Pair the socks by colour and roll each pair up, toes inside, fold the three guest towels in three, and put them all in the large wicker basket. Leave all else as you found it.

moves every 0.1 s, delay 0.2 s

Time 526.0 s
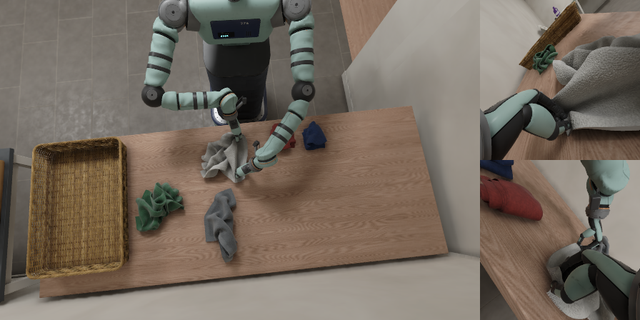C578 R495792344502600496527495404008t513535601i517553604m503557603e415734367 L501791299497600498587503548000t514465603i517452605m504454604e560734370

Rt500501500i500495499
Rt500500501m500498500
Rt500501500
R500503502t501508497i500491497m500496499
Rt501511496i500489497m500495499
Rm500495499
Rt501510496
Rt501511495i499488496m500496499
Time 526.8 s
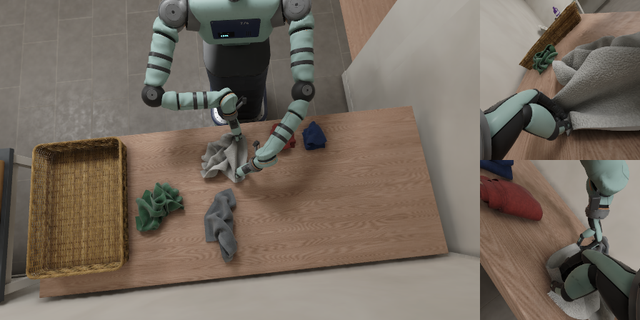C578 R495792344502600495527495404004t513536602i518552604m503553604e415734367 L501791299497600498587503548000t514465603i517452605m504454604e560734370

Rm500495499
hold
R499502502
Rt502512495i500488496
R499503501
Ri500488496
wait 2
R500500502i499488496 L501499501
R500497502 L501495501
R499492501499499500500 L501490501499499501500
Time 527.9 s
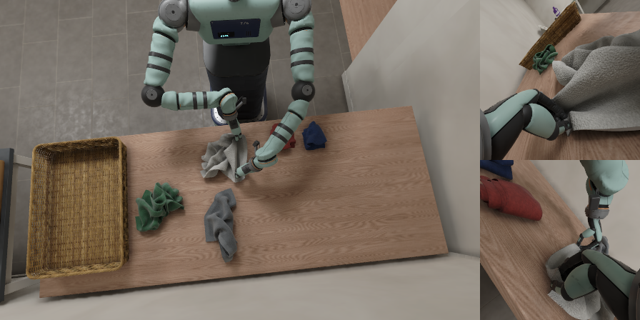C578 R495791344502600496527495404003t513536602i518551604m503552604e414734367 L501791299497600499587503548000t514465603i517452605m504454604e561734370

R498486500498498500500i500488496m500496498 L501486503499499502500
R498484500498498500500 L501484504499499502500
R498484500498498500500 L502483504499499502500
R497484499498498499500t501513495m501496499 L502484504499498502500
R496484498498498499500t501513494 L502484504498498503500
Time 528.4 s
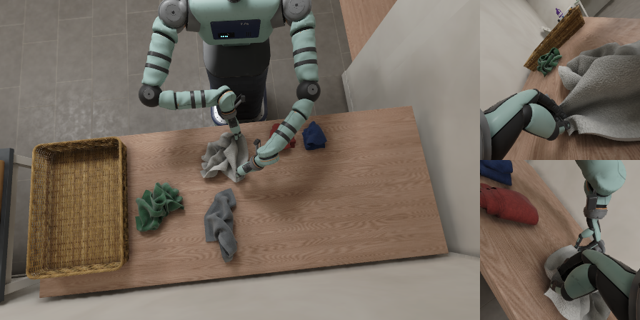C578 R494785344502600493530493405002t514535602i518549604m503551604e412731366 L502785299494600497586507550000t514465603i517451605m504454604e566731370

R496483498497498499500 L502483504498498503500
R496482498497497499500t501514494m500495498 L502483504499498503500
R496483498497497499500 L502483504499498503500
R495483497497497499500 L502482504498497503500
R495482497497497499500i499488496e491486501 L503481505498497503500
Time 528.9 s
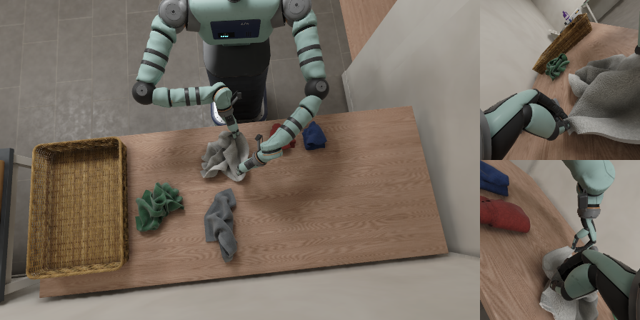C578 R492776342504599488534487407002t514536602i518550605m504551604e408726367 L503776301489599494584513553000t513465603i517451605m504454604e573728371

R494481496497497499500 L505481506498497503500
R493481496497496499500 L507481506498497503500
R492480495496496499500m500495498 L508481507498496503500e515490504
R491480493496496498500 L509480508497496504500e517489505
R491480492496495498500i499488495 L510480508497496504500
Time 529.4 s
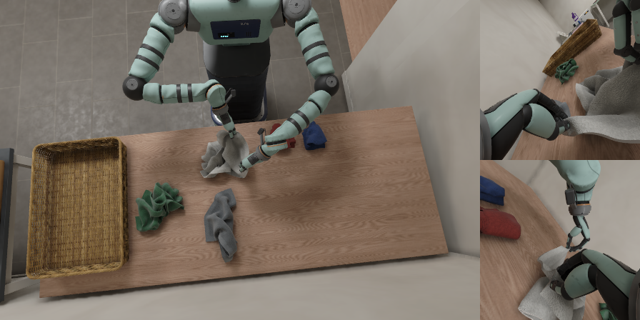C578 R489766339508598482540481411002t514535603i518549605m503551604e401719369 L505766303484598488579520558000t513465603i517451605m504454604e582723373

R490480492496495498500 L511480509498495504500
R489480492495495498500 L512479509497495504500
R489479491495495498500 L514479510497495503500
R488479490496494497500 L515479511497494504500
R487478489495494497500 L515478511497494504500
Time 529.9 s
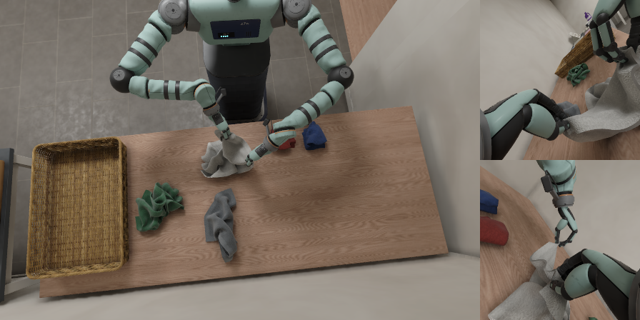C578 R483756333514596475548472417002t514536603i518549605m503550604e392712374 L512755307479596481572529564000t513465603i517451605m504453604e593717378

R487478489495494497500 L515478511496494504500
R486478488495494496500 L516478512496494504500
R486478488495494496500 L517478512496494504500
R489481491496495497500 L514482510497495503500
R492487493497496498500t501514494 L509486507498496502500
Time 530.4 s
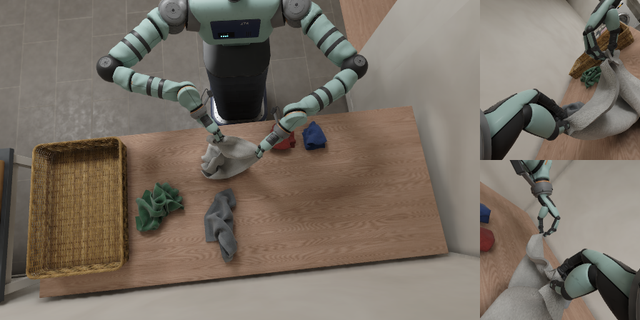C578 R476744326523592469555461426001t514536603i518550605m503550604e383707381 L521743313474592471561539569000t513465603i517451605m504453604e605714387

R496493496 L505493504
L502497502
Lt502485494
hold
L499499501499500500500i500513495
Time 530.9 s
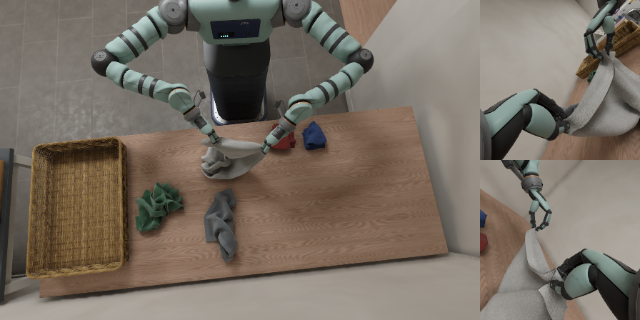C578 R474741324526591468557458429001t514536602i518550605m503550604e381705383 L523740314474591468558541571000t513465603i517451605m504453604e607713389

hold
hold
hold
hold
hold
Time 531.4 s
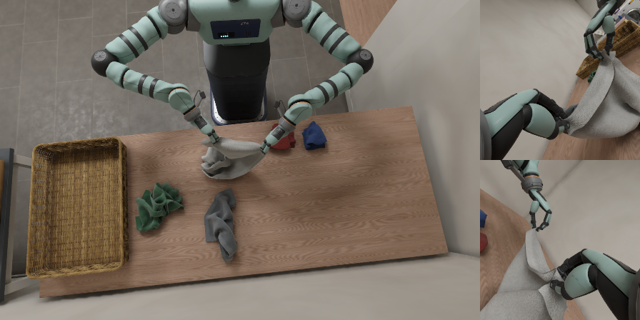C578 R474741324526591468557458429001t514536602i518550605m503550604e381705383 L523740314474591468558542570000t513464603i517451605m504453605e607713389

hold
hold
hold
hold
hold
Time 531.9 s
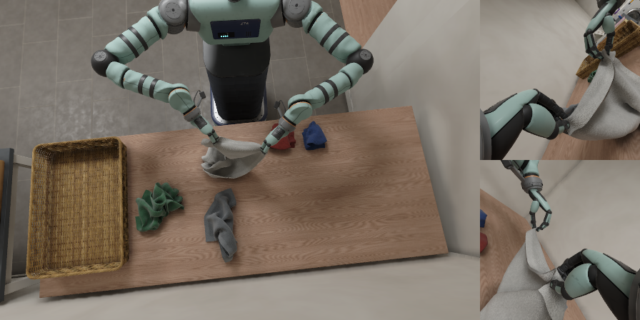C578 R474741324526591468557459429001t514536602i518550605m503550604e381705383 L523740314474591468558542570000t513464603i517451605m504453605e607713389

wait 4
R499492500499500499500 L501492501499500501500
R499485498498500498500 L501485501498499502500
R500479497497500498500 L501479501497499502500
R500474496496500497500 L501474501496499503500
R500471495496500497500e499489502 L502471500496498503500
R499471495496500497500e500488502 L502471500496498503500
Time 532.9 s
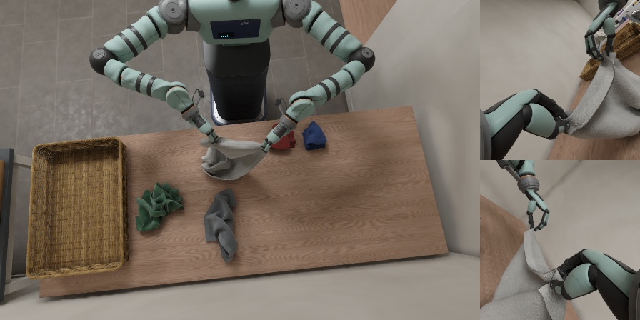C578 R474732322529589464555454431001t514536602i518550605m503550604e380702384 L524732314471588463555547569000t513464603i517451605m504453605e608710390

R499471495495500497500e500490502 L501471500496499503500
R500471495495501496500 L501471500496499504500m500506497
R500471495496501496500 L502472500495498504500
R499470495496500497500 L502471500495498503500i500514494
R499471495495500497500 L501471500496499503500
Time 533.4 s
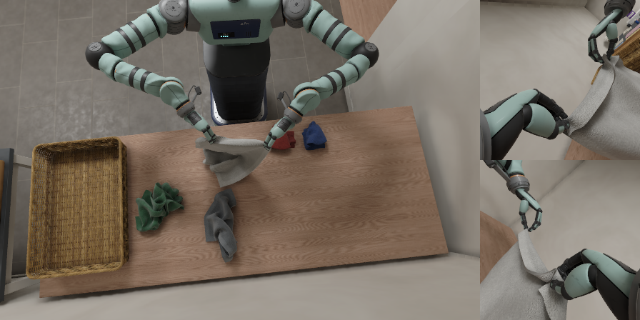C578 R474717318534583457551445434001t514536602i518550605m503550604e380696386 L524716313467583455550556567000t513464603i517451605m503453605e609706391

R500471495495500497500 L501471500496499503500
R500471495496500497500 L501472500495498503500
R499471495496500496500 L502472500495498503500
R499472495495500496500 L502471500495499503500
R500471495495501497500 L502471500496499503500
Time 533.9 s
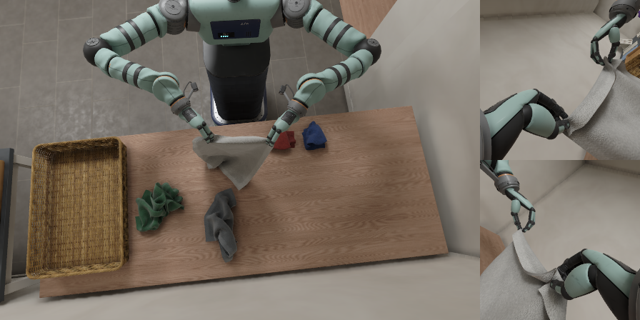C578 R474701314539578451548437439001t514536602i518550605m503550604e381692386 L525701312464577448545563563000t513464603i518451605m503453604e609702392

R500471495496501497500 L501471500496498503500
R499471495496500497500 L501472500495498503500
R499471495495500497500 L501472501495499503500
R499471495495500496500 L502471501495499503500e498491500
R499471495495500496500 L502471500495498503500
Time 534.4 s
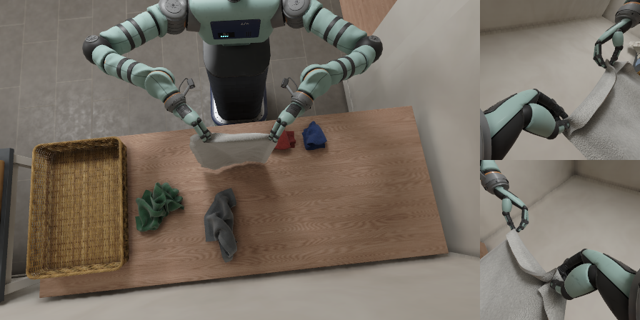C578 R474686311543571444544429444001t514537602i518550605m503550604e383689385 L526686311461571441539571559000t513464603i518451605m503453604e608698391

R500472495496501497500e506490498 L501473500496498503500
R500477497497501498500e506493497 L501477500496499503500
R500483498497500498500e504498497 L501483501
R499491499 L501491501498500501500
R499496501
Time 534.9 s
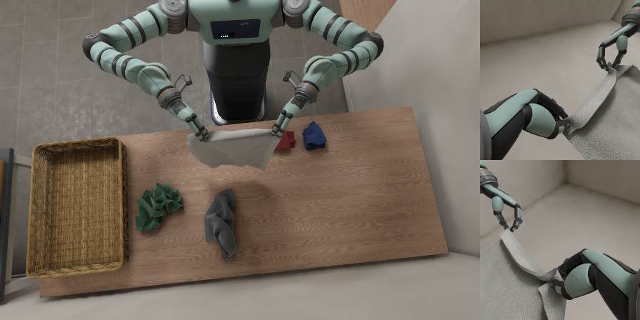C578 R474673307547565440540424449001t514537602i518550605m503550605e385686384 L526673310459564435535576554000t513464603i518451605m503453604e606694391

L500499502
hold
hold
hold
hold
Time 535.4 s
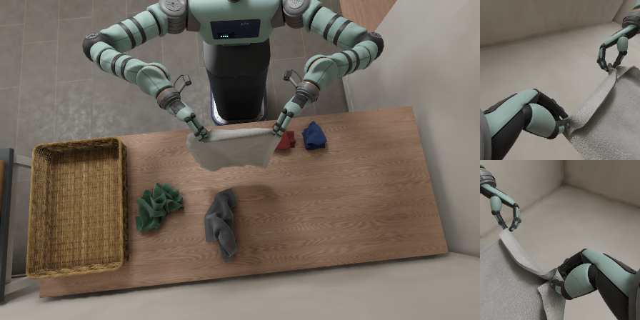C578 R474672307547564439539423449001t514537602i518550605m503550605e385685385 L526672310459563435534577553000t513464603i518451605m503453604e606694391

hold
hold
hold
hold
hold
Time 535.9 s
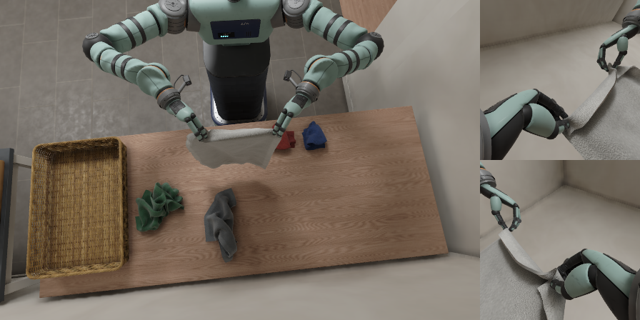C578 R473672307547564439539423449001t514537602i518550605m503550605e385685385 L526672310459563435534577554000t513464603i518451605m503453604e606694391

hold
hold
hold
hold
hold
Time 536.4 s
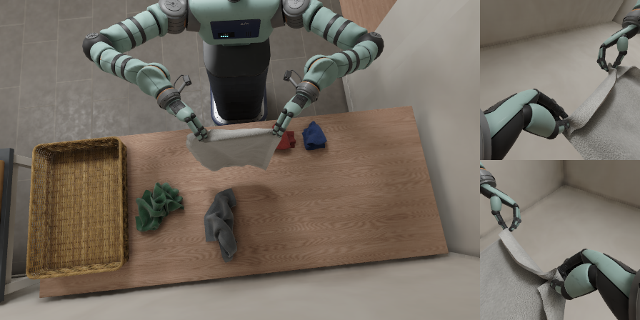C578 R473672307547564439539423449001t514537602i518550605m503550605e385685385 L526672310459563435534577554000t513464603i518451605m503453604e606694391

hold
hold
hold
hold
hold
